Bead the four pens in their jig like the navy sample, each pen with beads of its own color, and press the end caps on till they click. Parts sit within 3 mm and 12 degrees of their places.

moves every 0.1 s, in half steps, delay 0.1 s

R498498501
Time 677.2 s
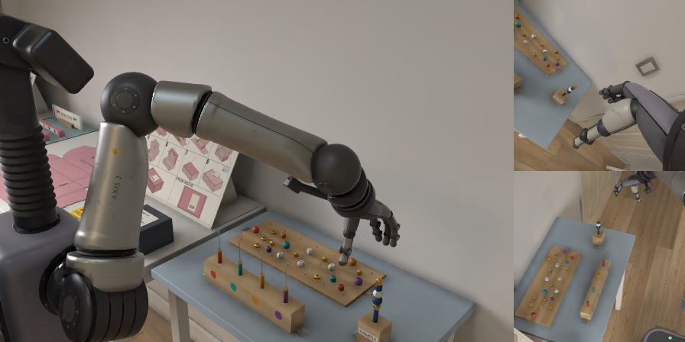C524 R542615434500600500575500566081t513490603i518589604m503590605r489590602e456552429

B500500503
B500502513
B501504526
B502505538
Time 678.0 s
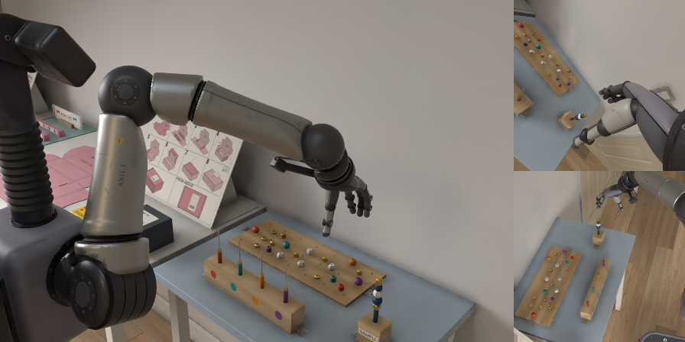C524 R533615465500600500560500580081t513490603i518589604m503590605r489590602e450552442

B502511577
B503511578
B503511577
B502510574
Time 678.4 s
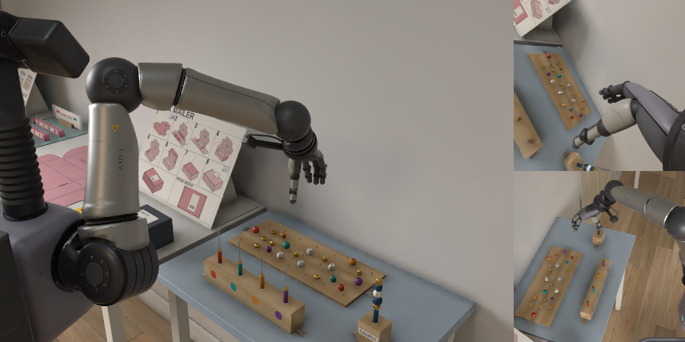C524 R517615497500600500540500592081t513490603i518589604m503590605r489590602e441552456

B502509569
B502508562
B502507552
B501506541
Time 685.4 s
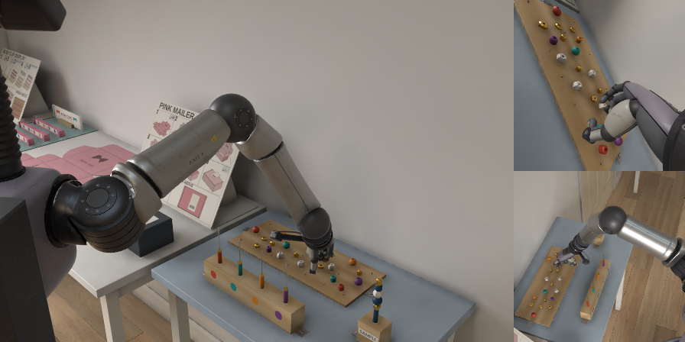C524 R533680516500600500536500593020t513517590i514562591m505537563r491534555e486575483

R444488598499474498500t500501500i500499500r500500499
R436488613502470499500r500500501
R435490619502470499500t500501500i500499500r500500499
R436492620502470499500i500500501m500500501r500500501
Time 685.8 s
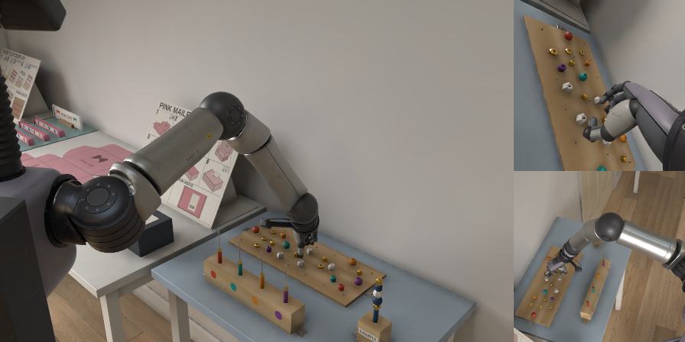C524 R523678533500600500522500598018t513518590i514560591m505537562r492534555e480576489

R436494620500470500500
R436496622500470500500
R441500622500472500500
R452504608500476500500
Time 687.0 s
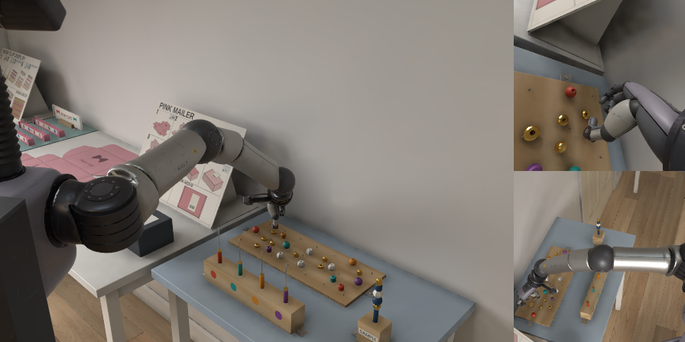C524 R509680566500600500497500600018t513518590i514561592m505537563r492534556e469594500

hold
R499526498t501505500i501494499
R498550496
R500552496i501495500
R499534498i500495500
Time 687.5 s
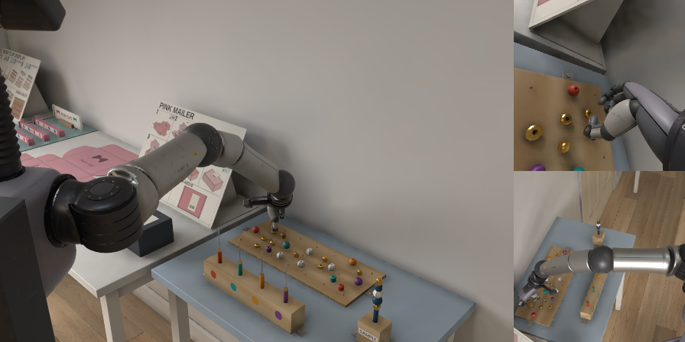C524 R509685566500600500497500600012t514522590i515556591m505537563r492534556e470599500

Rt500501500i500495500
Rt500502500i500495500
Rt500503500i500495500
Rt500504500i500495500
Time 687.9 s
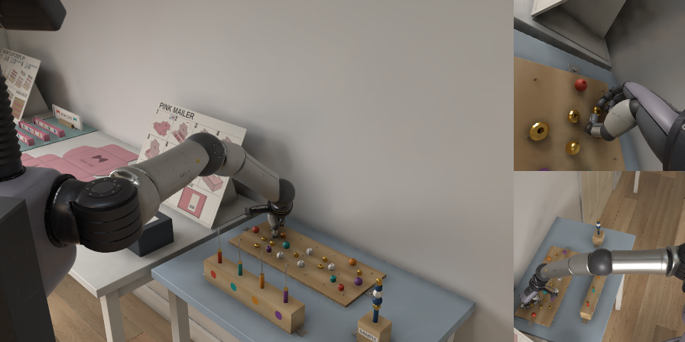C524 R509688566500600500497500600007t514524590i515550592m505537563r492534556e470601500

Rt500499500i500499500
Rt500500499i500499499m500500498r500500498
hold
Rt500503499i500498499m500500497r500500498
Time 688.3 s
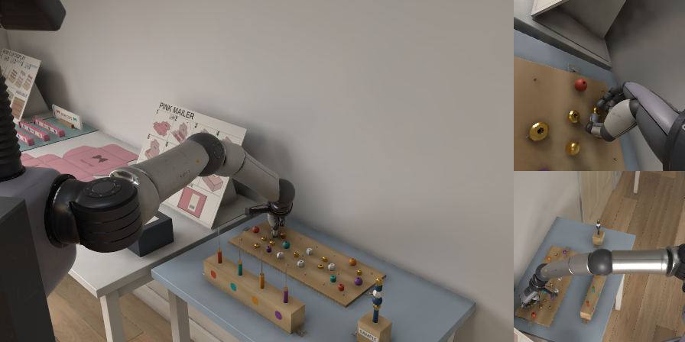C524 R509688566500600500498500600006t514524590i515549592m505537562r492534555e470601500

R499488498r500500498
R498474496
R498456483500502500500
R498444465500504500500
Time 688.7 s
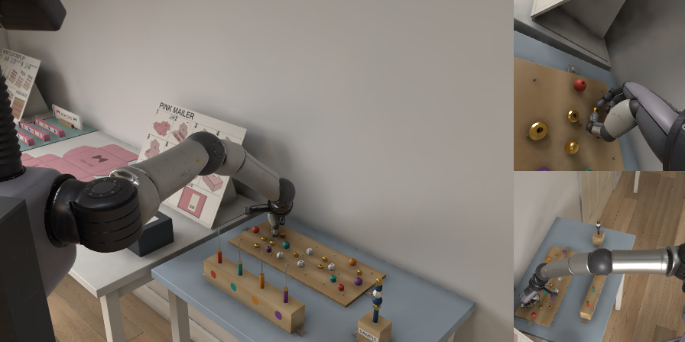C524 R509686566500600500498500600005t514525590i515549592m505537559r492534553e470597500

R500434435500510500500
R503428404500514500500e512372462
R502428380500518500500e518368448
R500432368500518500500
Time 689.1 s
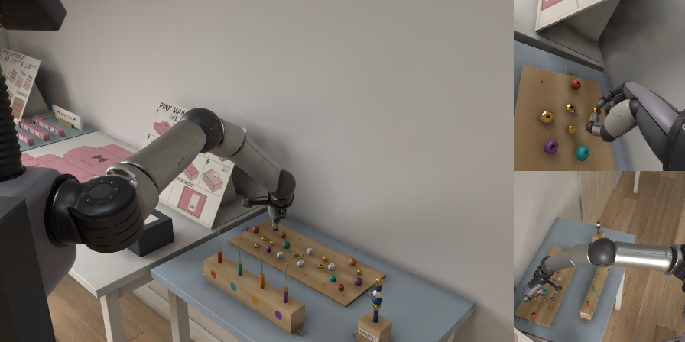C524 R510676555500600500503500600005t514525590i515549592m505537559r492534553e471579496

R498438364498518501500
R500442363498518501500
R500444363498520501500
R502446362500520500500
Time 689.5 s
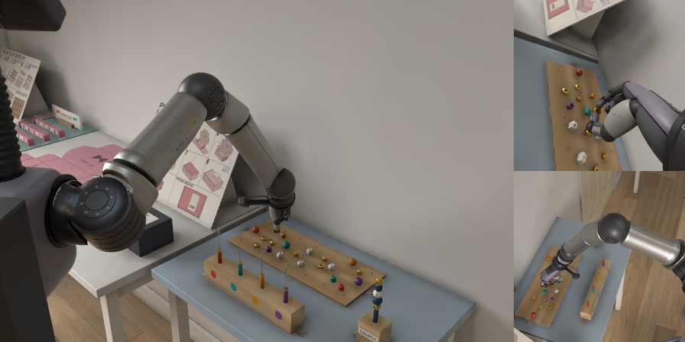C524 R511666534500600500514500599005t514525590i515549592m505537559r492534553e473561485

R501446360500520500500
R503448360500520500500
R504448361498520501500
R504450361498518501500
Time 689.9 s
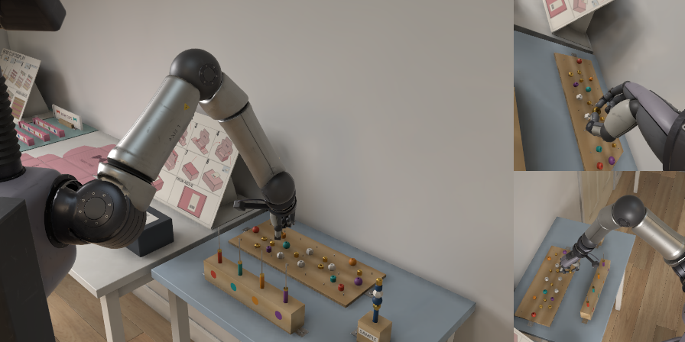C524 R512657511500600501525499597005t514525590i515549592m505537559r492534553e471550474

R504452361498518501500
R503456364498518501500e475466468
R501464378500516500500e478478482
R501472401500512500500e481492503
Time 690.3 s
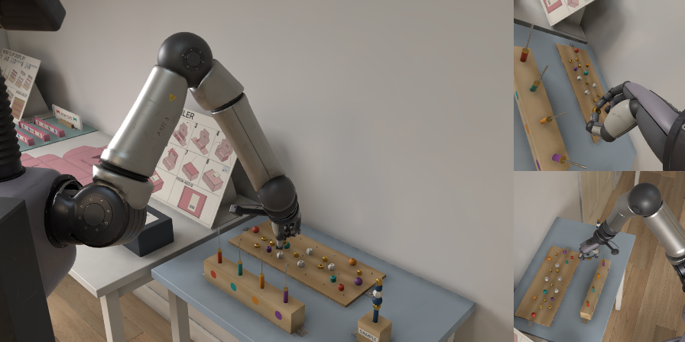C524 R513650489500600500535500594005t514525590i515549592m505537559r492534553e468543467

R500484433e489500510
R500494455e496508518
R500498478e500506513
hold
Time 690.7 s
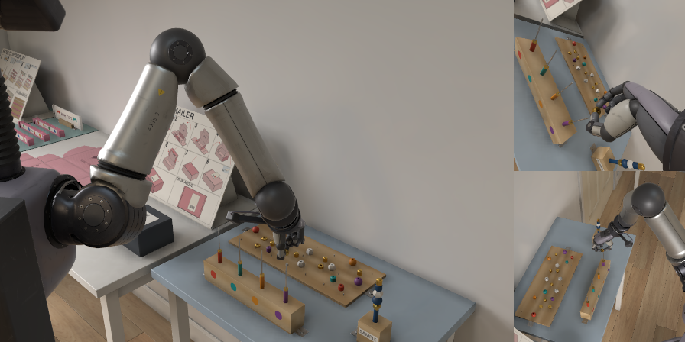C524 R513648478500600501538499592005t514525590i515549592m505537559r492534553e466544468

hold
hold
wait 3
R498512501496500500500
R499522503492500502500
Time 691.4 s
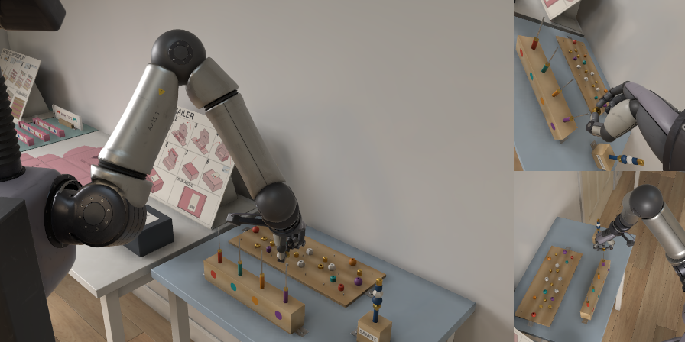C524 R513648477500600500538500592005t514525590i515549592m505537559r492534553e467544469

R499526503
R498520501496500500500
R498516501
R497516499
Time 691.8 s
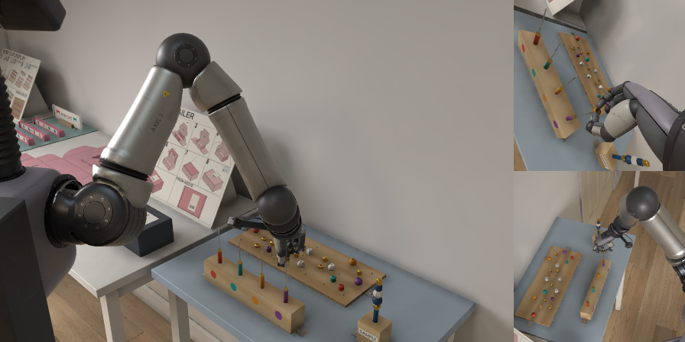C524 R513651477499600497538503592005t514525590i515549592m505537559r492534553e469546471

R497534499
R498554501
R498570501
R500574500
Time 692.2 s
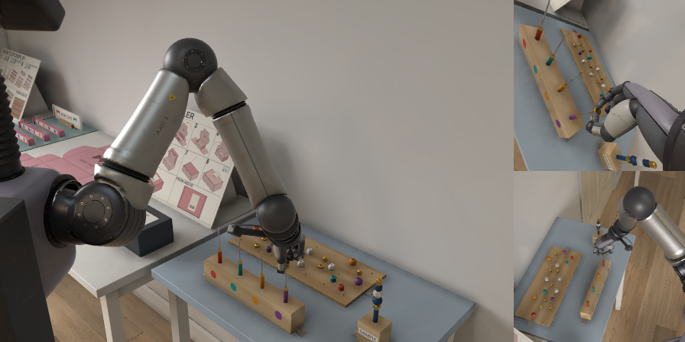C524 R513658477500600497538503592005t514525590i515549592m505537559r492534553e474551472

R497556499
R498536501
hold
hold
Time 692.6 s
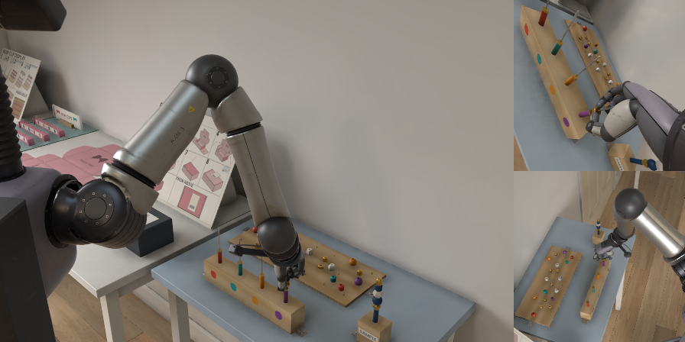C524 R513667477499600497538503592005t514525590i515549592m505537559r492534553e480556473

hold
Rt501501500
hold
hold
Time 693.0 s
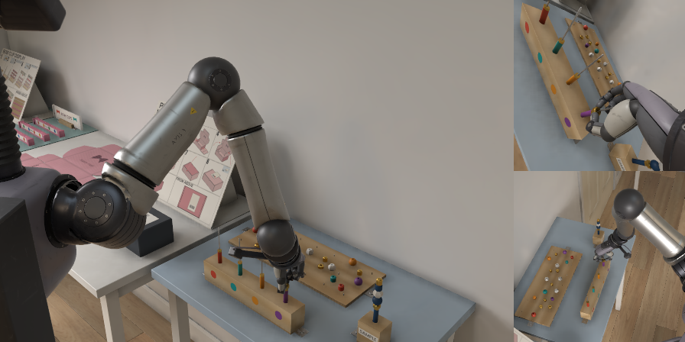C524 R513667477500600497538503592005t514525591i515549592m505537559r492534553e480556473

R497500499t500501500i500499500
Rt499500500i500501500
Rt500499500i500502500
R497496499t500497500i500503500
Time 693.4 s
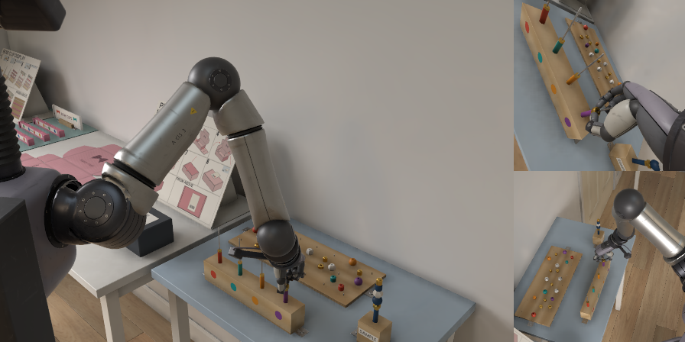C524 R513667477500600497538503592006t514525591i515550592m505537559r492534553e480556473

R497480499t499496500i499504500
R500456500t499492500i499509500m500500501r500500501
R502422504t499492499i499511499m500500502r500500502
R509400509500502500500t500495499
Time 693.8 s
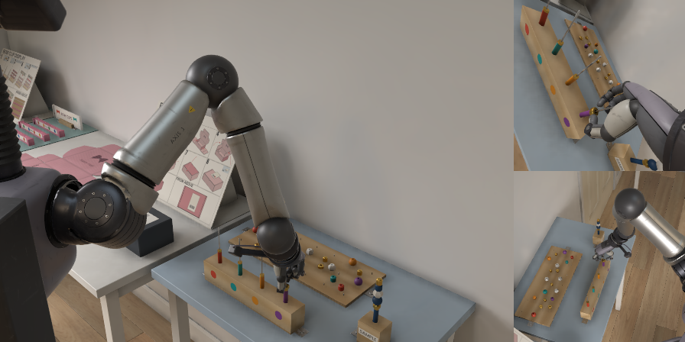C524 R513664477500600497538503592016t514518591i514557592m505537560r492534553e476552472

R536412527500510500500m500500502r500500502
R566444545502518499500
R589490560502522499500
R598526569502524499500
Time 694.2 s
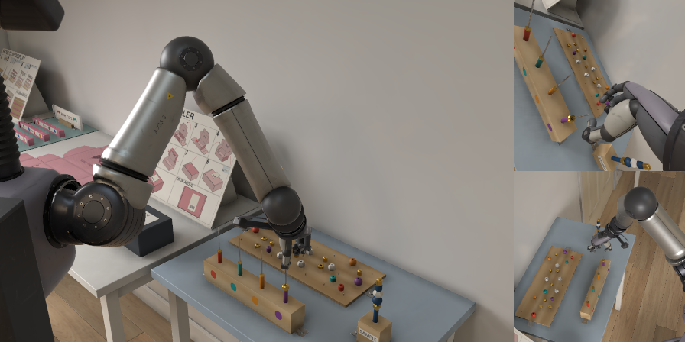C524 R520651482500600497543503590022t514515590i514563591m505537562r492534555e470548472

R598552569502524499500
R594566566504522498500
R591574564504522498500
R590580562504520498500
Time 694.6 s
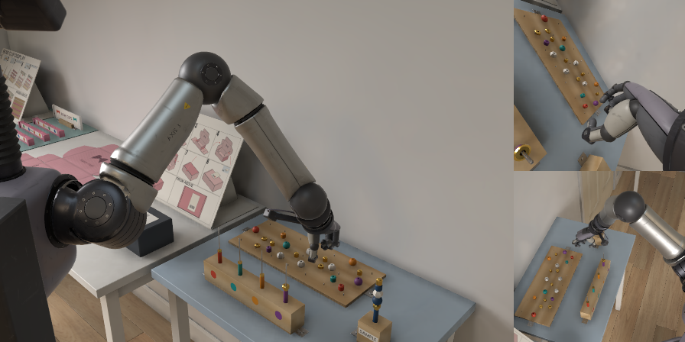C524 R536659493499600498554502584022t514515590i514563591m505537562r492534555e480559477

R588584558504520498500
R586584555503518496500
R575574545503514496500
R560562534
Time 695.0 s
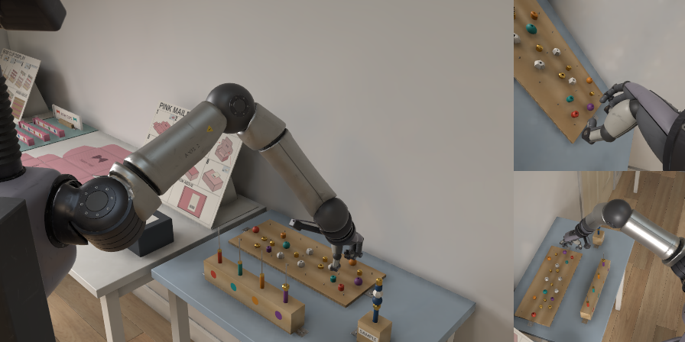C524 R550673503499600499563501578022t514515590i514563591m505537562r492534555e489575479

R540544522502504499500
R526528511
R512514505
R504506500
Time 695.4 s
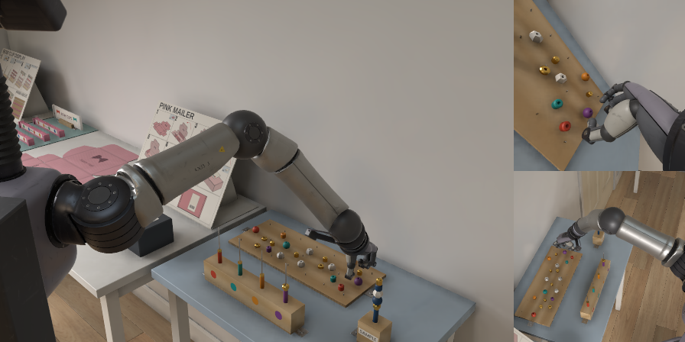C524 R557680506500600500565500576022t514515590i514563591m505537562r492534555e492584479

hold
hold
hold
R498522501t500504500i500495500
R498542501
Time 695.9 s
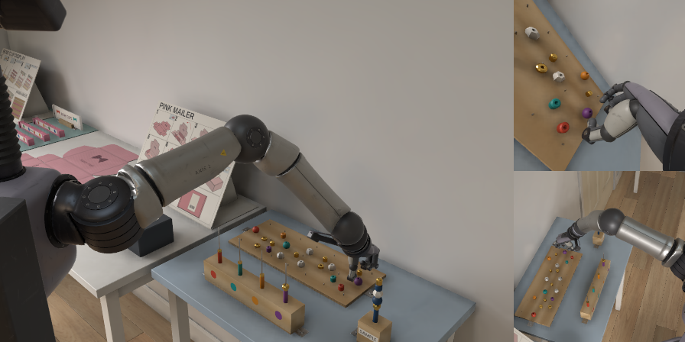C524 R558681506500600500565500576022t514515590i514563591m505537562r492534555e493585479

R500546500i500495500
R500530500t500503500i500495500
Ri500496500
R497502499t500503500i500496500
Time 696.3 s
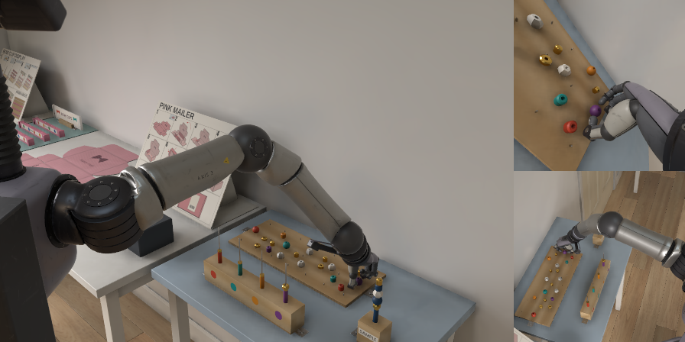C524 R558687507500600500565500576014t514520590i514556591m505537562r492534555e494590479

R497500499t501503500i501495500
Rt501503500
Rt501503500i501495500
Rt499500500i500499500
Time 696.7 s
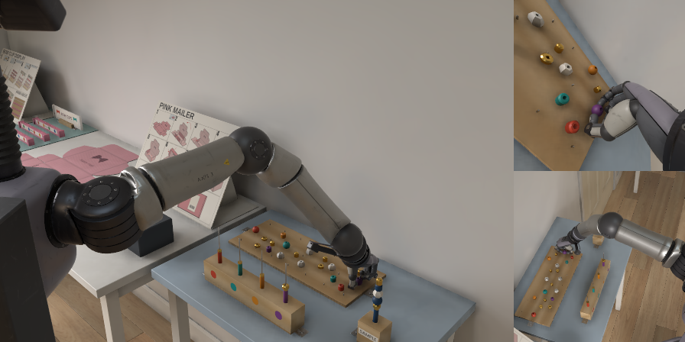C524 R558688507500600500565500576009t515523590i515552592m505537562r492534555e494590479

Rm500500499r500500499
R497496499t500500499i500500499m500500498r500500498
R497488499t500502499i500498499
R496474497m500500498r500500498
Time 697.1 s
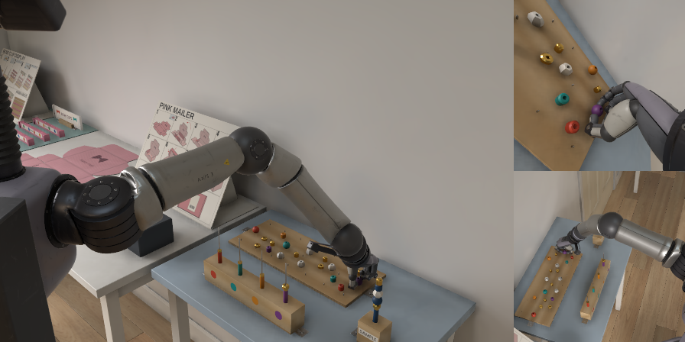C524 R558687507500600500565500576009t514523590i515552591m505537561r492534554e494590479

R487456493t500502500
R476438488500496500500
R455426473500492500500
R437418460500486500500
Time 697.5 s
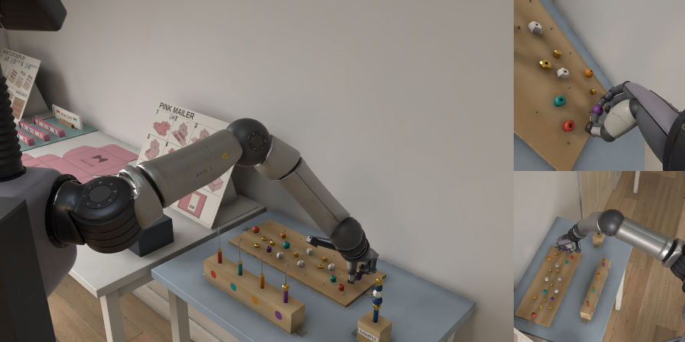C524 R556681506500600500564500577008t514524590i515552592m506537559r492534553e492581479

R423418450500484500500
R416420444500482500500
R412424442500480500500
R409426441498480501500
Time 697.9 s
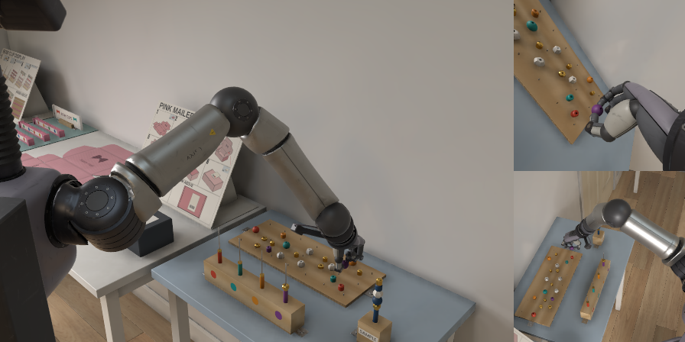C524 R544668498500600500557499582008t514524590i515552592m506537559r492534553e485565477

R407428440498480501500
R406432438498480501500
R404434439500480500500
R405438441500480500500
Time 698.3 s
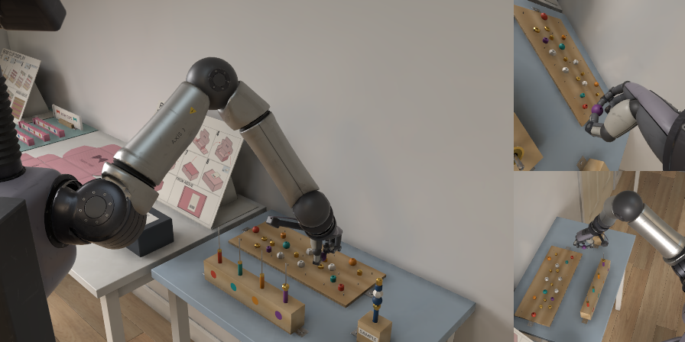C524 R530656488501600500548500588008t514524590i515552592m506537559r492534553e475552473

R414446445500482500500
R425458453499486503500
R444474465
R463488476
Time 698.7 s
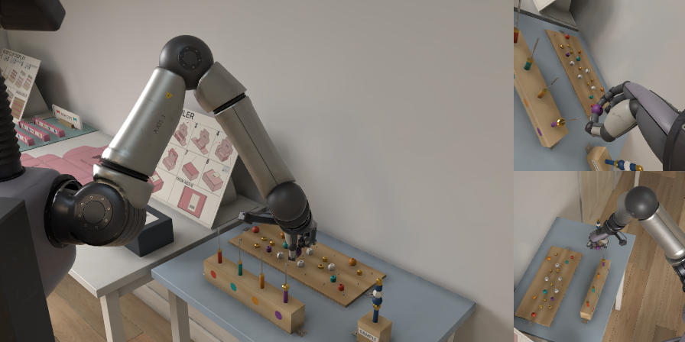C524 R516648479501600500540500592008t514524590i515552592m506537559r492534553e467545470

R480496488500498500500
hold
R496498500
hold
